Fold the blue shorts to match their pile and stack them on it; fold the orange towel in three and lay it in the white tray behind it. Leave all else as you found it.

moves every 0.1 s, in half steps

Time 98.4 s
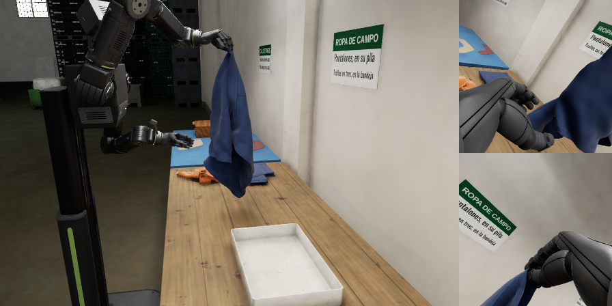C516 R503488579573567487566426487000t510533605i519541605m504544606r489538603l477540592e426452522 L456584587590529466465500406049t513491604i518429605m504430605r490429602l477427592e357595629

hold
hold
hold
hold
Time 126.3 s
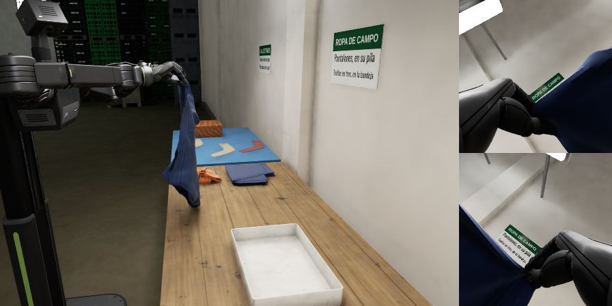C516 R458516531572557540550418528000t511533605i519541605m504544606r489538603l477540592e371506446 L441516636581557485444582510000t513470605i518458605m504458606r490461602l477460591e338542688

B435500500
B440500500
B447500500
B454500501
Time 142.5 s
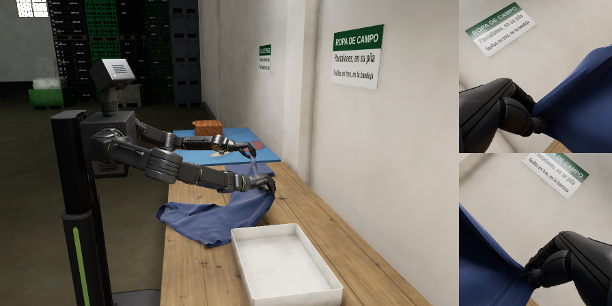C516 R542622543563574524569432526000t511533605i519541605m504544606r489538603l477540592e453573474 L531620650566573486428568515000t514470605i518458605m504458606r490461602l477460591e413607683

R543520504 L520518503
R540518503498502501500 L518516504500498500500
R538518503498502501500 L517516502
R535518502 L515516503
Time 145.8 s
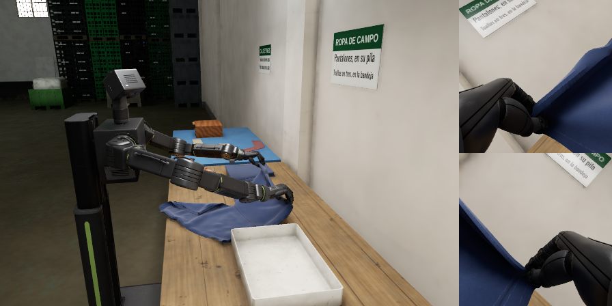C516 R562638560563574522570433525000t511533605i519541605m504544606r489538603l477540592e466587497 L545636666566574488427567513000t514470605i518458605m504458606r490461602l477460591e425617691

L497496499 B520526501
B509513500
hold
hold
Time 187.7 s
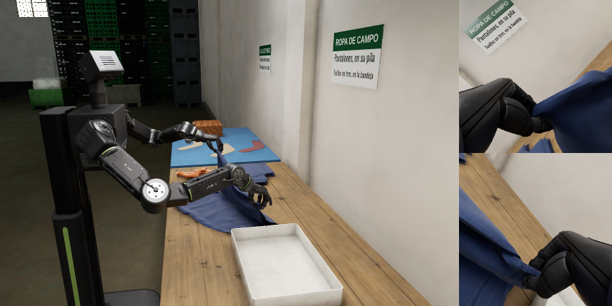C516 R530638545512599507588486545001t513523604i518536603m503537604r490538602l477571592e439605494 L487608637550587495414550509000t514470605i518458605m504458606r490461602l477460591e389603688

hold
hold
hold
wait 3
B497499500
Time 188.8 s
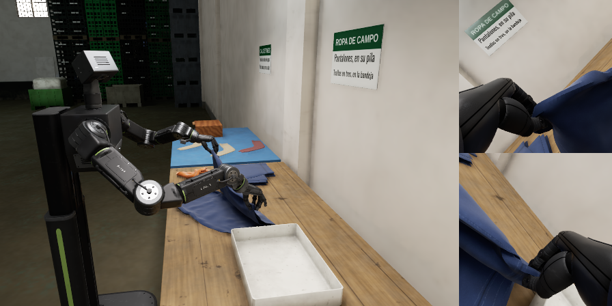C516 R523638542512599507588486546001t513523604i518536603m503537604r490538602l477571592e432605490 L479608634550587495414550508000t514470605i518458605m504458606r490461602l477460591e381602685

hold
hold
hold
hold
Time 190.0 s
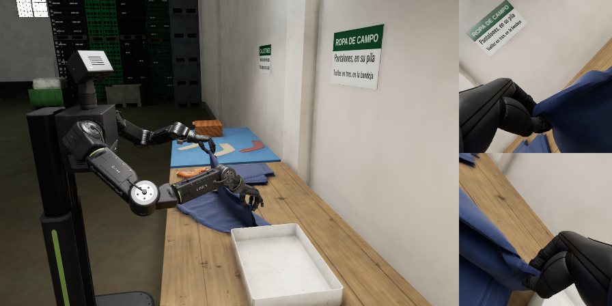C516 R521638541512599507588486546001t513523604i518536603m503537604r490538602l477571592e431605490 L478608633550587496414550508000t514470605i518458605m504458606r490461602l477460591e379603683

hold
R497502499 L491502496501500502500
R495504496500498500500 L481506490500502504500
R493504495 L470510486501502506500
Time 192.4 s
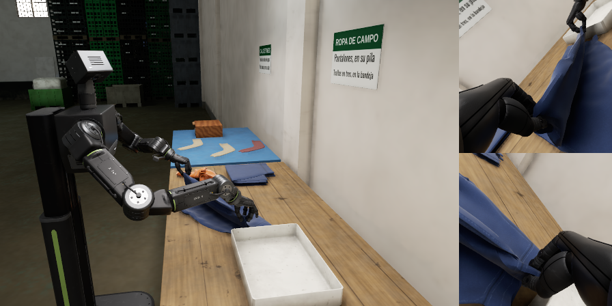C516 R515648537508600506580490559001t513523604i518537603m503537604r490538602l477571592e427607486 L446634619528596495405528517000t514469605i518458606m504458606r490461602l477460591e364608683

R491510496499494503500 L468540487501502506500
R492510498499494503500 L471538488502502508500e491506496
R494510497499494503500 L471540488500502509500e494504497
R494510497498494501500 L474538489500500509500
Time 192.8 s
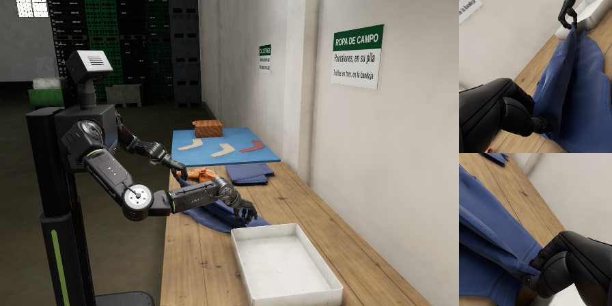C516 R514650536506600505578492562001t513523604i518537603m503537604r490538602l477571592e427607486 L441641617524597496405524518000t514469605i518458606m504458606r490461602l477460591e362609683

R494510497498496501500 L475538491502500508500
R492510498496496502500 L477536492502500508500
R492510498496496502500 L477536492502500508500
R494510497499496503500 L479534491502500508500
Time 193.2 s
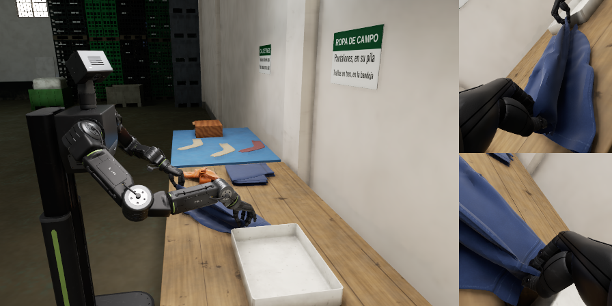C516 R513652536505600504577493564001t513523604i518537603m503537604r490538602l477571592e427608486 L437648615519598497403519518000t514469605i518458606m504458606r490461602l477460591e360611681

R494508497499496503500 L482532492502500508500
R495508498 L483530493
R495506498498496501500 L484526495501500506500
L489518497
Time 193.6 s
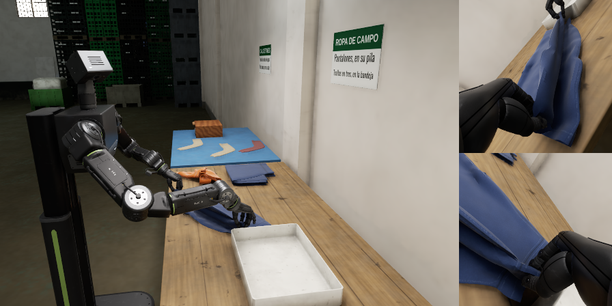C516 R512654535504600504576495565001t513523604i518537604m503537604r490538602l477571592e427608486 L435653614515599497403515518000t514469605i518457606m504458606r490461602l477460591e359613680

hold
hold
hold
hold
R500502500 L498502501
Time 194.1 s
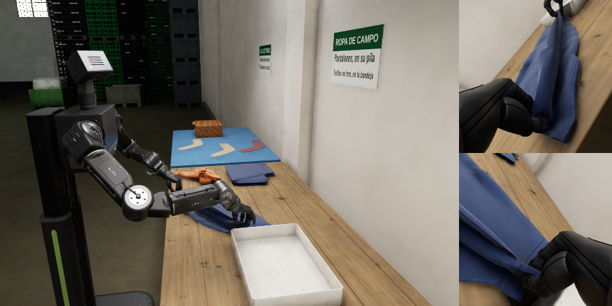C516 R512654535504600503575495566001t513523604i518537604m503537604r490538602l477571592e427608486 L434654614514599498403514518000t514469605i518457606m504458606r490461602l477460591e359614679

R500506500 L500506500499496503500
R500512500 L501512502500494504500
R500514500498500501500 L504514503500492504500
R498514501 L504514503500492504500
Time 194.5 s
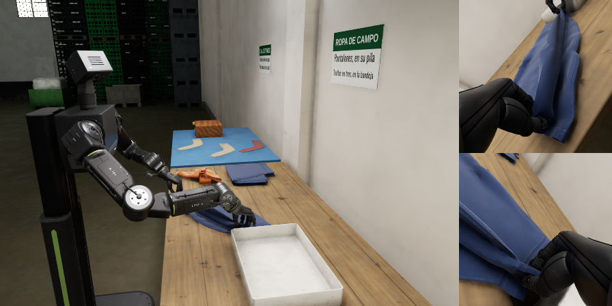C516 R513657535504600503575495566001t513523604i518537603m503537604r490538602l477571592e427608487 L435657614512599498402512514000t514469605i518457606m504458606r490461602l477460591e359615678

R498512501 L504514503500492504500
R500512500 L504514503500492504500
R500510500 L504512503502494504500
R500506500
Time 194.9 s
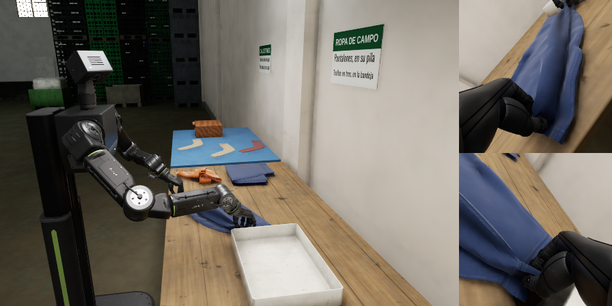C516 R513659535503600503575496566001t513523604i518537603m503537604r490538602l477571592e427609488 L436659615509600499401509510000t514469605i518457606m504458606r490461602l477460591e360617676

R498502501 L498504501501498502500
R498500501498500501500i497485492
hold
hold
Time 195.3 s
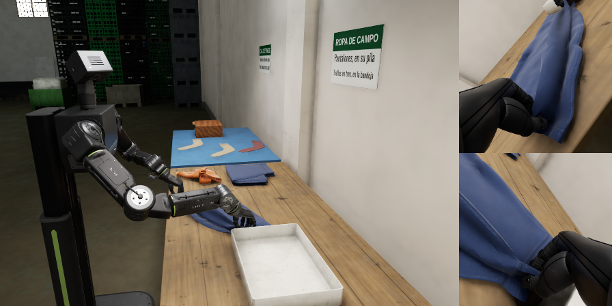C516 R513659535503600502575497566001t514523604i518536603m503537604r490538602l477571592e428609488 L435659615508600499401509510000t514469605i518457606m504458606r490461602l477460591e360617676

hold
hold
R496498497505500497500 L497498499502498495500
R494498497508500494500 L495498498502496490500
R491498496510500490500 L492498498501494486500
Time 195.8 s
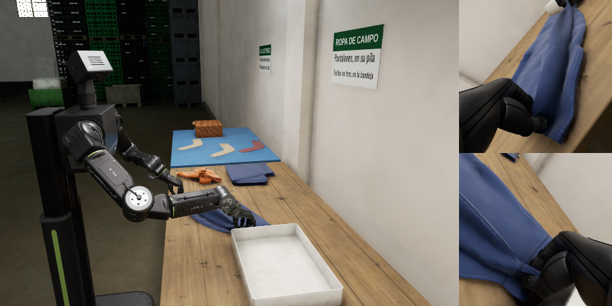C516 R513659535505600505575493566001t514523604i518536603m503537604r490538602l477571592e427609487 L435659615512599500401512508000t514469605i518457606m504458606r490461602l477460591e359618676

R491498496511500487500 L489498497500492482500
R491498496512500484500 L489498497499490480500
R490498494512500484500 L488498495500490479500
R490498494514500484500 L488498495500490479500
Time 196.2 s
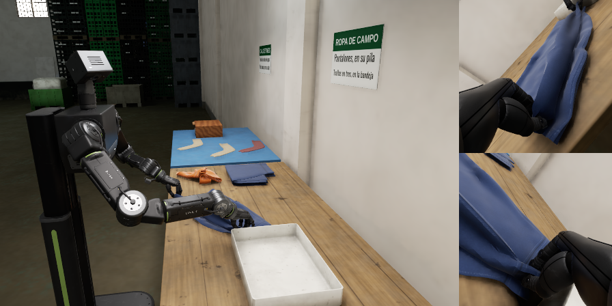C516 R511659535514598512574482565001t514523604i518536603m503537604r490538602l477571592e423611484 L434659614523597501403523503000t514469605i518457606m504458606r490461602l477460591e354619674

R488498495516500483500 L488498495501490477500
R490498494516500483500 L486498496501488477500
R488498495516500483500 L486500496501488477500
R488498495516500483500 L486500496501488477500
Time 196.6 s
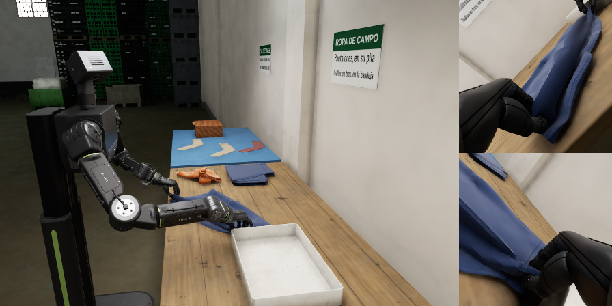C516 R510659534523595521571469563001t514523604i518537604m503537604r490538602l477571592e418614481 L433659613536593503407536497000t514469605i518457606m504458606r490461602l477460591e348622670

R488498495516500483500 L488500495501490477500e472510481
R488498495516500483500 L488498495499490478500
R490498494514500484500 L489498497499490478500
R491500496512500484500 L489500497500490479500
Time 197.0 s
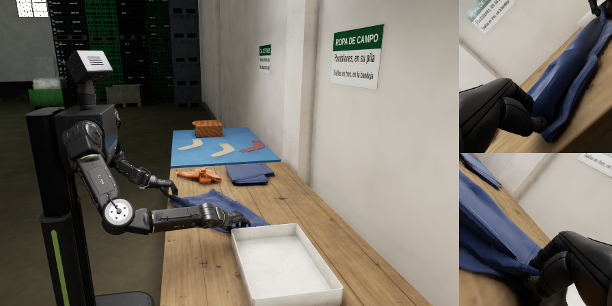C516 R509658533532590529568457560001t514523604i518537604m503537605r490538602l477571592e413616479 L432658613547588506413548491000t513469605i518457606m504458606r490461602l477460591e342623667

R491500496513500486500 L489500497500490479500
R492500498511500487500 L489500497501492481500
R494498497510500488500 L492498498500492484500
L495498498
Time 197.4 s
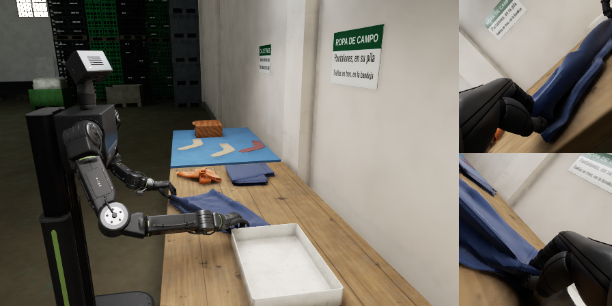C516 R508658533539585534564448557001t514523604i518537604m503537605r490538602l477571592e409619480 L431658612556583509419557487000t513469605i518457606m504458606r490461602l477460591e339625663

hold
R497498499502500499500
hold
hold
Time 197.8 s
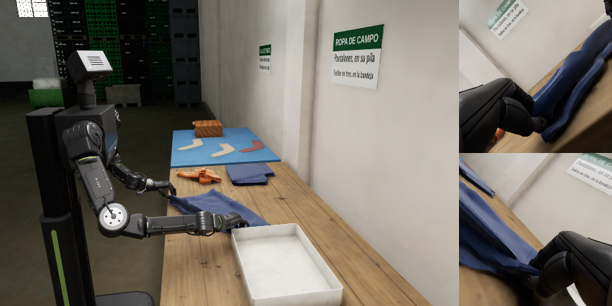C516 R508658533540585535564447556001t514523604i518537604m503537605r490538602l477571592e408620480 L431658612556582510419557486000t513469605i518457606m504458606r490461602l477460591e338625663

hold
hold
hold
L496500502
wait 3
Rt502528489i497486492m501493496r500501500l500499500 Lt504468483i497520490m500509494l499500501
Rt501518494i499497498m501503499r499507501l500498500 Lt502481491i499508496m499500497r499493501l497493502
Rt499501500i501515502m500518503r499517502l500497500 Lt500503499i500491500m499488500r499483502l498484502
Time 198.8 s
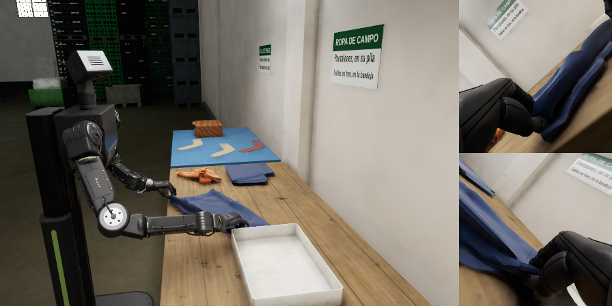C516 R508658533540585535564447556002t514525604i518539604m504540605r489542603l477569592e408620480 L430658612556582510419557486000t513468604i518456606m503456605r489458603l475457593e338625663

Rt499492501i501521502m499522501r499522500l500497500 Lt499516500i500481500m500484500r499479501l500479500
Rt499488501i500524500m499519500r500517500l500497500 Lt499519500i499480499m500481500r500482499
Rr500507499 Lt499515500m500488499r501489499
Rt500496500i499508499m500506499r501505499 Lt500506500i499494500m500494500r501494499l501494499
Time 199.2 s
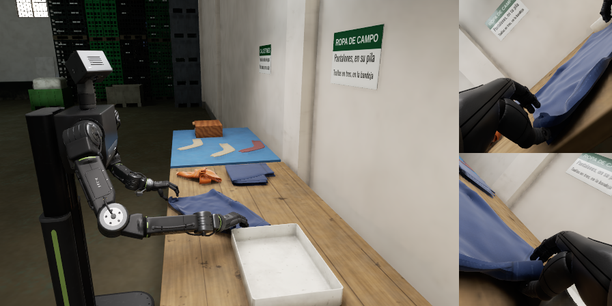C516 R508658533540585535564447556034t512515604i518563605m503561605r489560603l477566592e408620480 L430658612556582509419557486035t512485604i517437605m503437605r489438603l476438592e338625663

Ri499502500 Lt500501500i500499500
Rm500501500 Lr500499499
hold
Ri500499500
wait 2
R488498499 L490498510
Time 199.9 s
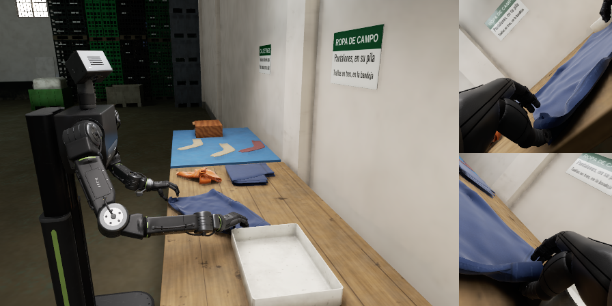C516 R508658533540585535564447556035t513515604i517563605m503563605r490563602l477566592e408620480 L430658612556582509419557486036t512485604i518437605m503436606r489436602l476435592e338625663

R478496496 L479498520
R468494495 L472496528
R466490496e479490468 L472494533
R464490496 L475494534
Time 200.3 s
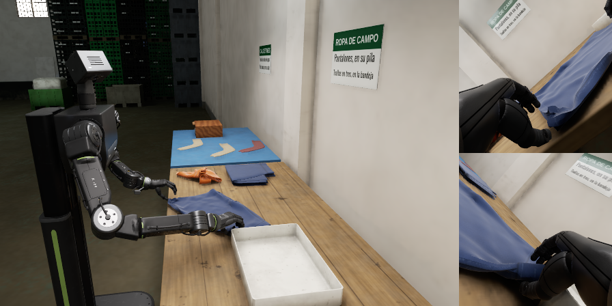C516 R503657532540585535564447556035t513515604i517563605m503563605r490563602l477566592e405619477 L426658617556582509419557486036t512485604i518437605m503436606r489436602l476435592e335621667

R464488496 L479492536
R466484496 L483490536
R469478496 L488484538
R469472496 L496478539
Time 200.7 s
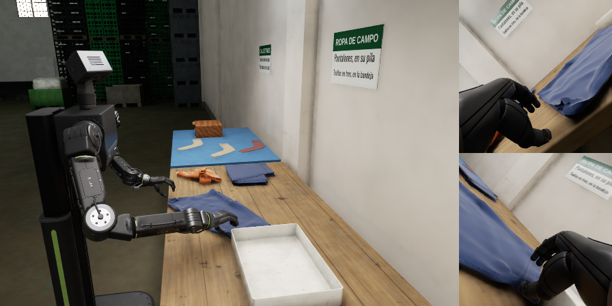C516 R498655531540585535564447556035t513515604i517563605m503563605r490563602l477566592e401617471 L424656623556582509419557486036t512485604i518437605m503436606r489436602l476435592e333616673

R471466497 L504470541e510462540
R471460497 L512462539e517460541
R474456498 L516458539
R476458497 L519458535500504500500
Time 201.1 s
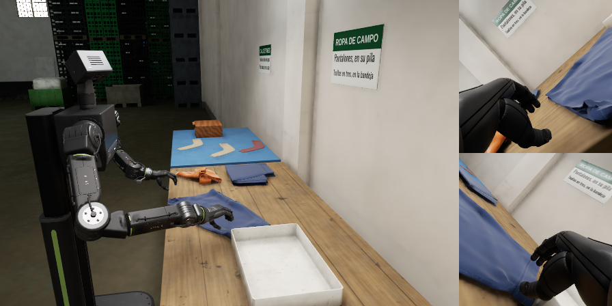C516 R493648530540585535564447556035t513515604i517563605m503563605r490563602l477566592e398613466 L426650630556582509419557487036t512485604i518437605m503436606r489436602l476435592e335609679

R478462498499500503500 L520462528501510502500
R481466499496500505500 L519466524503516505500
R484468500494500506500 L520468521504520507500
R484470500492500506500 L523468522502524508500
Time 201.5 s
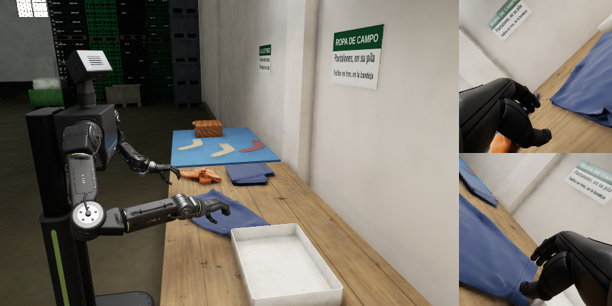C516 R490642530538587533565450557035t513515604i517563605m503563605r490563602l477566592e397611463 L429644634554584505416554495036t512485604i518437605m503436606r489436602l476435592e339600687

R484470500493500508500 L523468522502526508500
R485470501495500507500 L524468519502526508500
R485472501495500507500 L524470519502526508500
R485472501495500507500 L526472518502526508500
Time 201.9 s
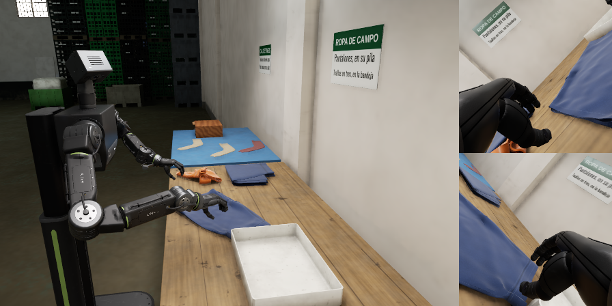C516 R488638530534589530567455559035t513515604i517563605m503563605r490563602l477566592e396610462 L434639637550586498414550509036t512485604i518437605m503436606r489436602l476435592e344588693

R486472503493500508500 L526472518502526508500
R488474502493500508500 L526474515502526508500
R488476502493500508500 L526474515502526508500
R488478502494500506500 L526476515502524508500
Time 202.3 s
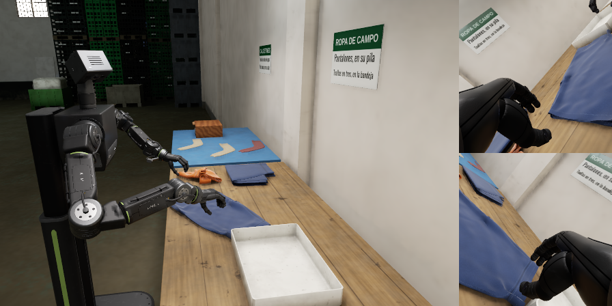C516 R486634530529592526569461561035t513515604i517563605m503563605r490563602l477566592e397608461 L438635640545589492414545523036t512485604i518437605m503436606r489436602l476435592e348578697

R488480504494500506500 L525476514502524508500
R491480505494500506500 L525478514502524508500
R491482505495500507500 L526480511502522508500
R491484505495498507500 L526484511502522508500
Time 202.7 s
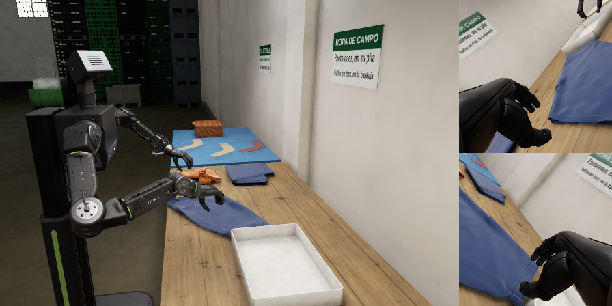C516 R484631531526594522571466562035t513515604i517563605m503563605r490563602l477566592e399607461 L443632642538591487416540536036t512485604i518437605m503436606r489436602l476435592e350574698

R491486505495498507500 L525484509501522506500
R494488506496500505500 L525484509501520506500
R496490505496500505500 L526486506500520504500
R496492505496500505500 L524488507501518506500
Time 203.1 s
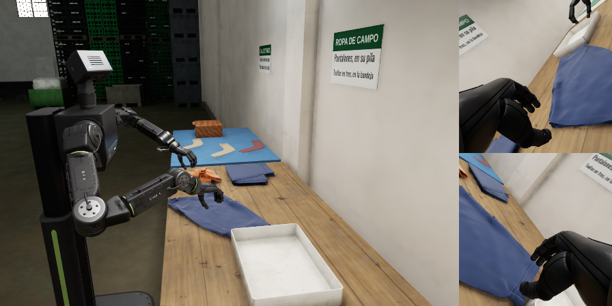C516 R483629532523595520572470563035t513515604i517563605m503563605r490563602l477566592e400606461 L447630644533593483419537546036t512485604i518437605m503436606r489436602l476435592e354573698

R496492505496500505500 L523490506500518504500
R496494505496500505500 L522490504500516504500
R496494505496500505500 L519492501500516504500
L512494501
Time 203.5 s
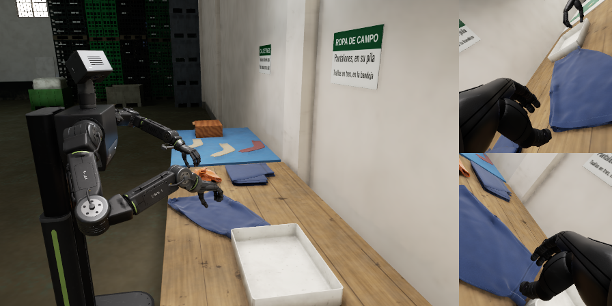C516 R483628532520596517572474564035t513515604i517563605m503563605r490563602l477566592e402606462 L451628644528594481423534554036t512485604i518437605m503436606r489436602l476435592e357574698

R498498501
hold
L497498499
hold
hold
